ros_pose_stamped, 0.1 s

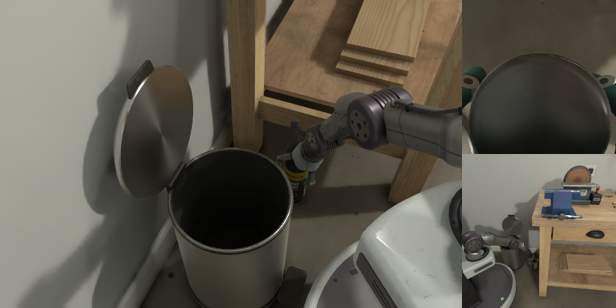R 535 12 144, 38 1 -92, -44 -88 -19, 80, tips 0 -55 123, 37 21 123, -36 21 123. Camera -79 404 1086, 60 -20 -78, -37 -93 -4
pose: {position: {x: 0.5353, y: 0.0115, z: 0.1442}, orientation: {x: -0.950, y: 0.242, z: -0.189, w: 0.052}}
gripper: {position: 0.0796}
thumb: {thumb_x: 0.0000, thumb_y: -0.0549, thumb_z: 0.1232}
index: {index_x: 0.0372, index_y: 0.0215, index_z: 0.1231}
middle: {middle_x: -0.0360, middle_y: 0.0208, middle_z: 0.1231}

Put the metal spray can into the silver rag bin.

pose: {position: {x: 0.5355, y: 0.0116, z: 0.1445}, orientation: {x: -0.950, y: 0.242, z: -0.189, w: 0.052}}
gripper: {position: 0.0753}
index: {index_x: 0.0362, index_y: 0.0215, index_z: 0.1231}
middle: {middle_x: -0.0314, middle_y: 0.0180, middle_z: 0.1231}
